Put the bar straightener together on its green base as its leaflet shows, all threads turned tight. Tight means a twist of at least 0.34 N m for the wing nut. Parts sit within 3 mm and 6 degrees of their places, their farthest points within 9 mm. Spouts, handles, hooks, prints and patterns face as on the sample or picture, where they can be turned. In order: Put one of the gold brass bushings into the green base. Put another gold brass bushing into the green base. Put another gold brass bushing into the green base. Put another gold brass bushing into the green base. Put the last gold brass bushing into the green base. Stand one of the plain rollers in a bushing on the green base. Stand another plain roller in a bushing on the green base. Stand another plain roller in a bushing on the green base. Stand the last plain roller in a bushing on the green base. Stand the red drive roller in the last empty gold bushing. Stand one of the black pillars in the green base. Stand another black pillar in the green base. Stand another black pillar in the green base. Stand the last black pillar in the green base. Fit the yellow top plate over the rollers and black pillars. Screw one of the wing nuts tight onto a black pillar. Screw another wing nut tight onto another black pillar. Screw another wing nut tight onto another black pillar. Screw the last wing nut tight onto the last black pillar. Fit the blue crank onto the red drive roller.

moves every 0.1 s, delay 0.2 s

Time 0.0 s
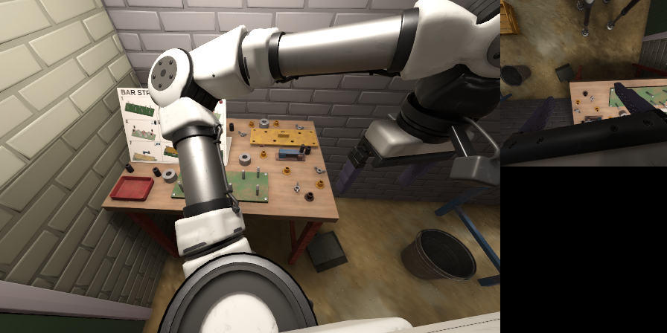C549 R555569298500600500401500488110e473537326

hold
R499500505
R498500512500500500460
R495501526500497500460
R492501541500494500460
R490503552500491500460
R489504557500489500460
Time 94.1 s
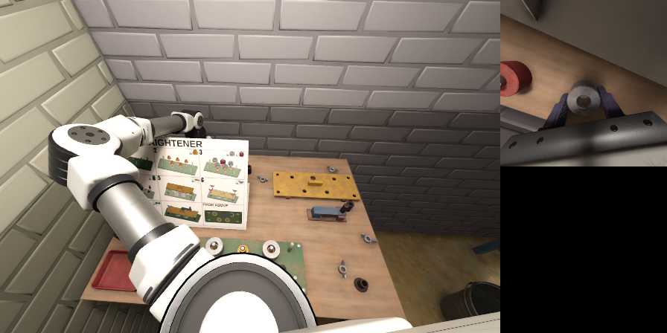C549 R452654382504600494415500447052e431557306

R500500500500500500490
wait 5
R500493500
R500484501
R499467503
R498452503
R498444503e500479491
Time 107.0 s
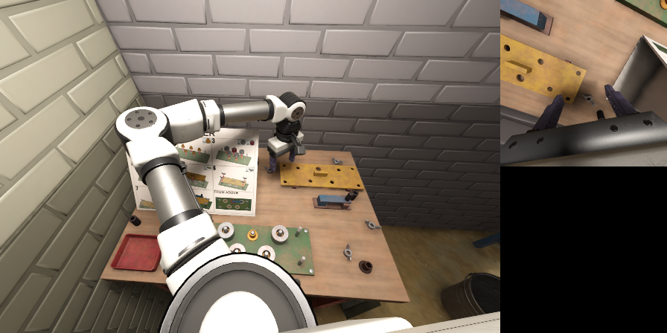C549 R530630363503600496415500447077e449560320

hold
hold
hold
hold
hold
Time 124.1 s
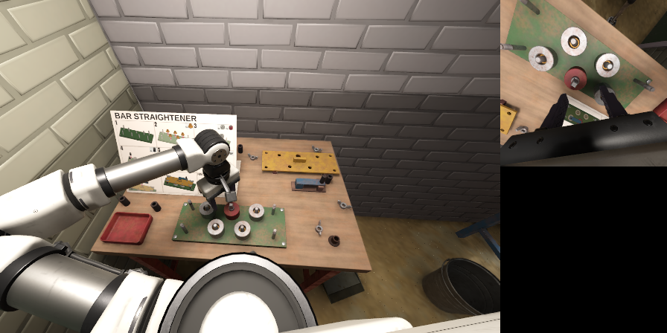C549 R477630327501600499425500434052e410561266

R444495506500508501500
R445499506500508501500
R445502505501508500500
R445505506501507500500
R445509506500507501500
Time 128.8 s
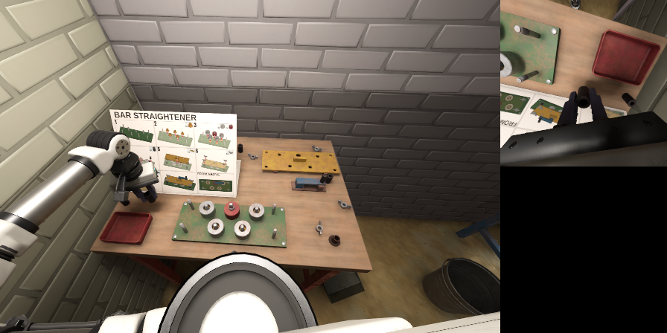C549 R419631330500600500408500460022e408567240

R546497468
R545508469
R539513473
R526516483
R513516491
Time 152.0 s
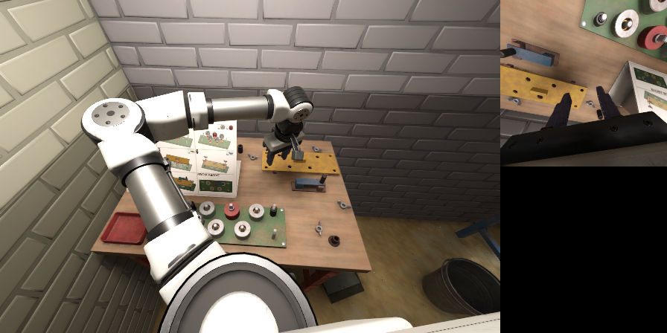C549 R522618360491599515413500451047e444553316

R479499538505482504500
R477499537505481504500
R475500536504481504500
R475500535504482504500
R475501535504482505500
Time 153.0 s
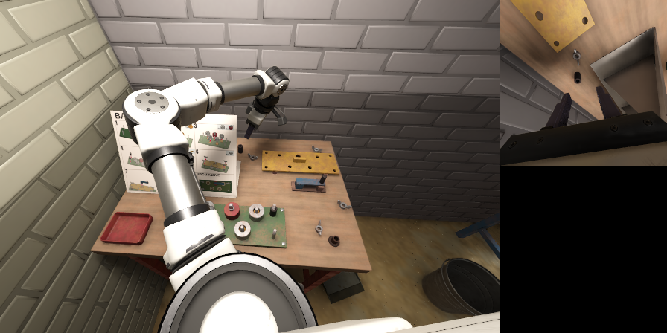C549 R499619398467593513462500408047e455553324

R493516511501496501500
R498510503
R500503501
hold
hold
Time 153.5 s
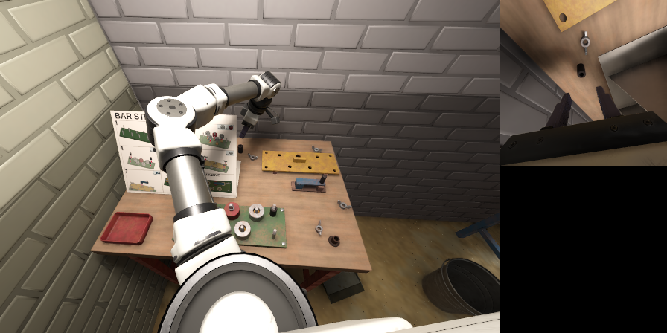C549 R493626405463592510472500404047e461558328

Re501495499
Re507481498
R500500500e513472498
Re517468497
R500500499e519469497
Re521470497
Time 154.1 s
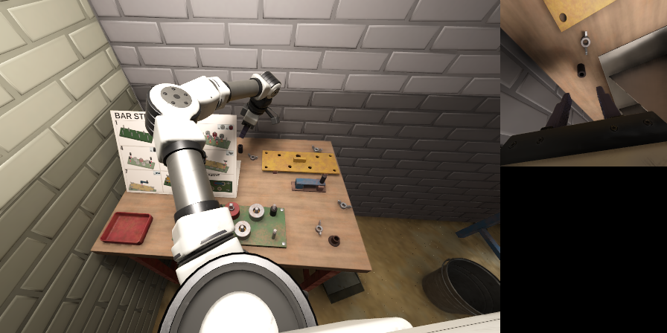C549 R493626405463592511472500404047e463552328

Re522473497
R500500500e524476497
Re525479497
Re525481497
R499499500
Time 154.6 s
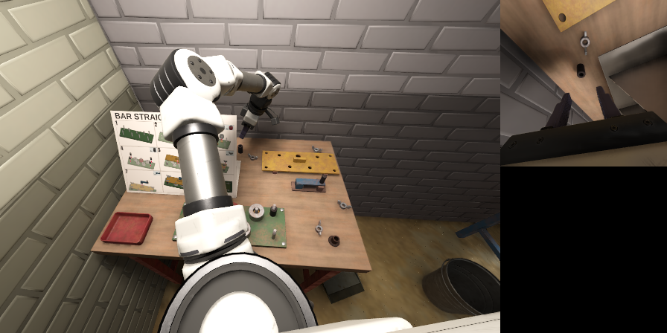C549 R493626405463592511472500404047e476536326

hold
Re503499500
hold
hold
R500506501e496507503
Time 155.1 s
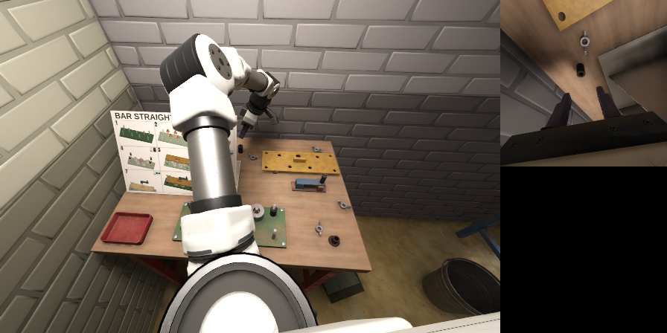C549 R493626405463592511472500404047e480532325

R500514502e491515506
R500526501e487524509
R501533500e486528510
R500531500e486528509
R500521500e489522506
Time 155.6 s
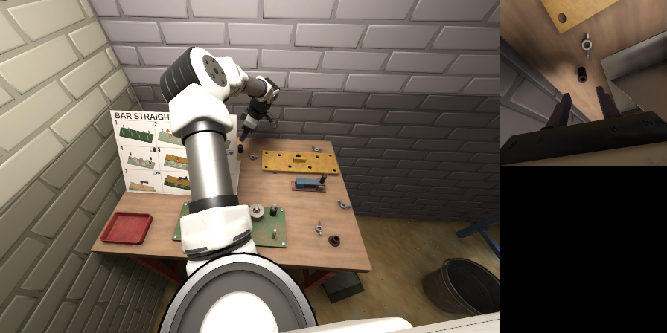C549 R493635406463592511472500404047e476540328

R499510500e493512503
hold
R500500500
hold
R500501500
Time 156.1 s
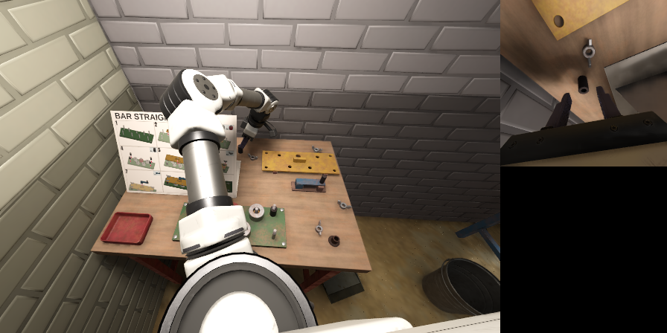C549 R493641406463592511472500404047e473547330

R498506501
R496512503e496513503
R493519504e491522504
R491523503e488526504
R491521502e490522503
R494515502e493516502
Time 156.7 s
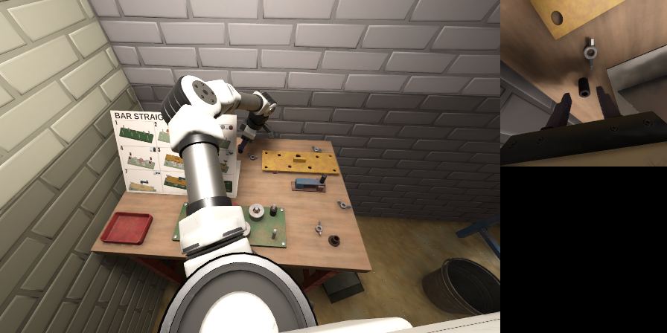C549 R491646407463592511472500404047e470554331

R497508501e496509501
hold
hold
R499503500499500500460
R499503499499500500460
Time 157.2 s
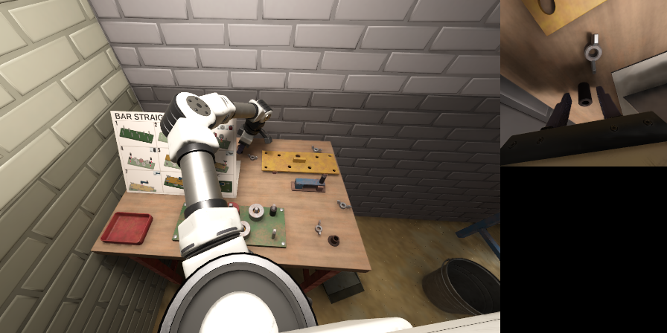C549 R489651408463592511472500404047e468558332

R499503499500500500460
hold
R499502499499500500460
hold
hold
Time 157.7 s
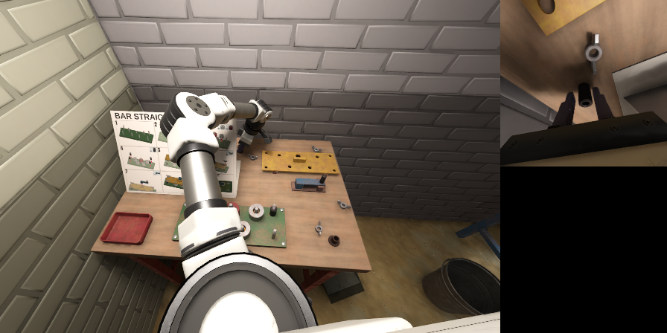C549 R489652408463592511472501404026e468558332

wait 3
R502496499e497501499
R505487498e495499498
R509471497e496489496
R513457495
R513452490e495477492
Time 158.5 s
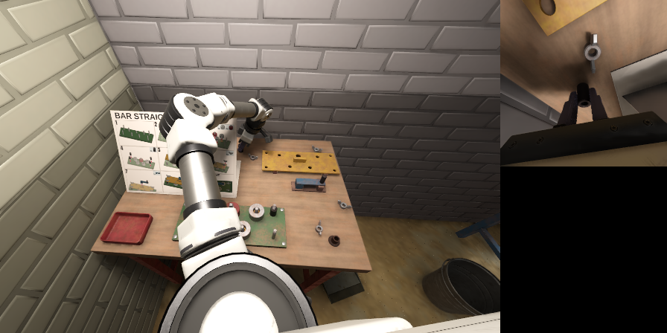C549 R490649407463592511472500404022e467558331

R513457484e490481490
R518467472e486487490
R526475462e486491491
R531485454e486501494
R531492452e490500495
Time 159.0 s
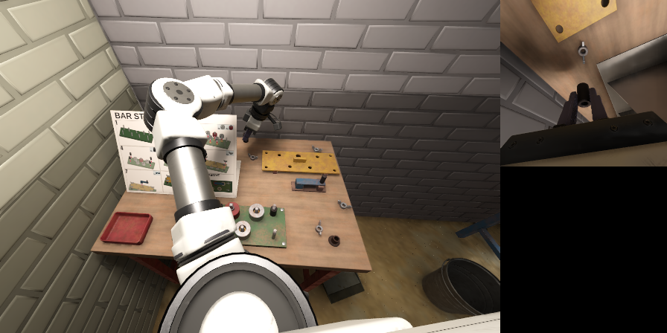C549 R497629400463592511472500404022e464549327

R530498450e496496496
R527500449e498494497
R518501446e489504496
R506501445e481506492
R489501447e474500484
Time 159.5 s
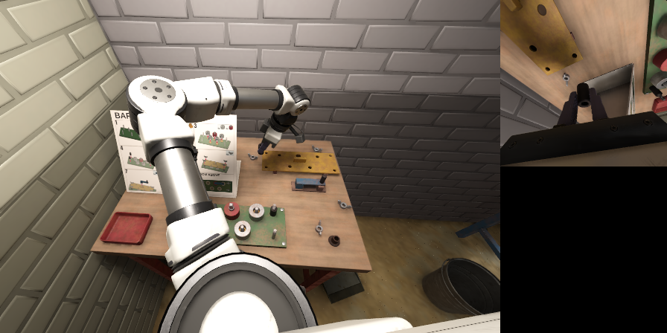C549 R512624376463592511471500404022e459547324

R474501452e468493476
R462501461
R458501470
R466501481e468505473
R477500489e477516484
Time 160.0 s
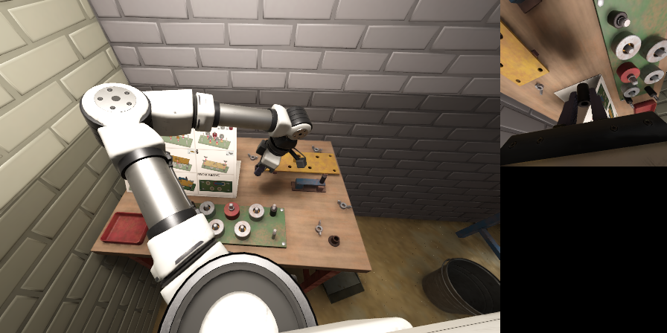C549 R505624351463592511471500404022e445546315

R489501496e486515493
R496500499
hold
hold
hold
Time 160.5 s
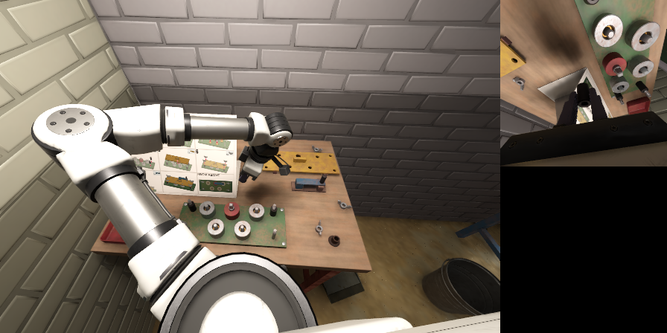C549 R494624346463592511472500404022e434549306

B495495500
B485486500
B473475500
B465468500
B462465500
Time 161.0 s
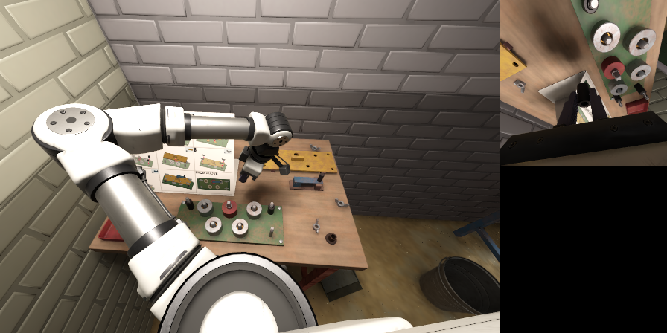C549 R494625345463592510472499404022e434549307

B464466500
B469471500
B478479500
B489490500
hold
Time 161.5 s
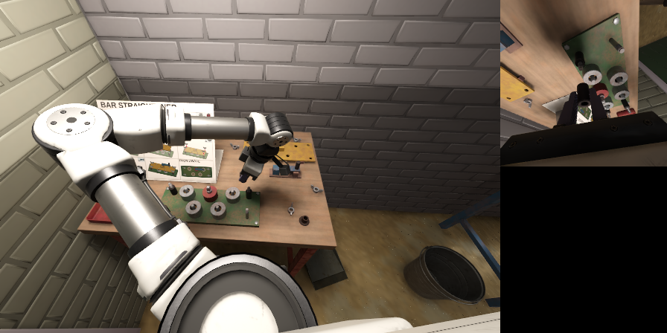C549 R494624346463592511472500404022e433549308

hold
hold
hold
hold
hold
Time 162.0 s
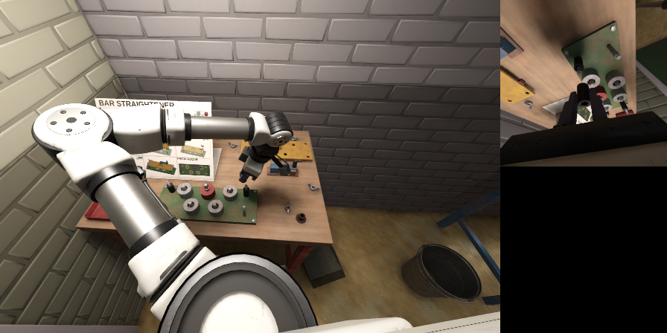C549 R494624346463592510472500404022e434549307

R500500495
R500500487
R501501475
R501502465
R501505460
R501508462
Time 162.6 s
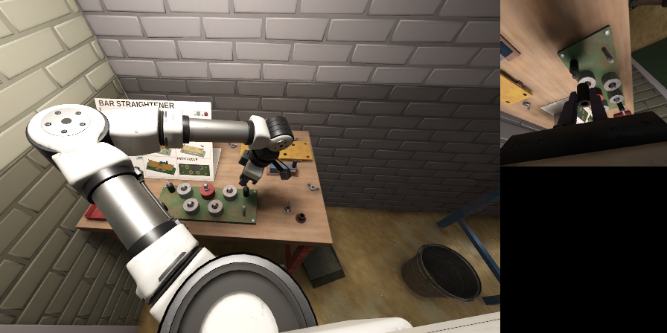C549 R494625341463592511472500404022e433549305

R500510473
R500510485
R500507494
hold
hold
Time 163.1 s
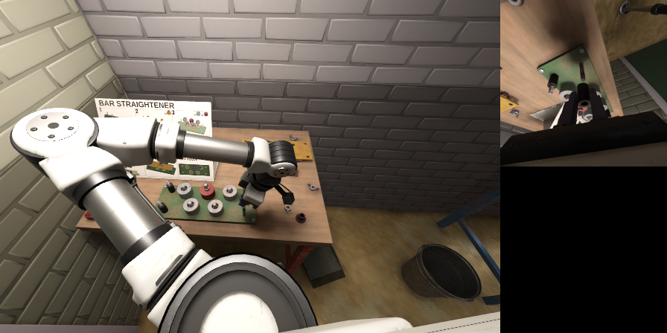C549 R495629325463592511472500404022e431549303

hold
R501503500500500500504
R502507500
R501509501
R500509501
R500513500
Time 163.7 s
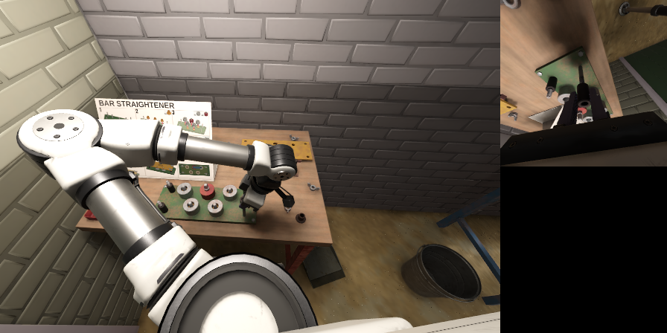C549 R495631325463592511472500404022e432550304

R500518499
R500523500
R500526500
R501525500
R501520500
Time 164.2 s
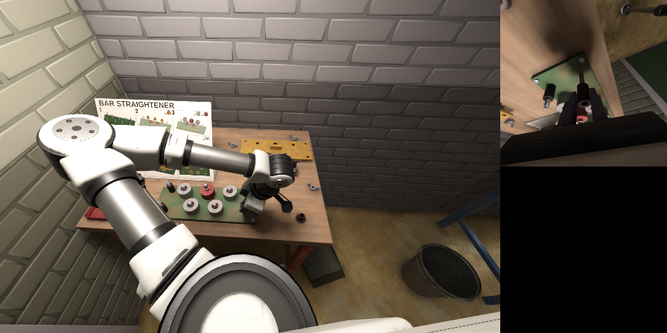C549 R495639325463592511472500404022e432554307

R501513500500500499500
R500507500
R500503500
hold
hold
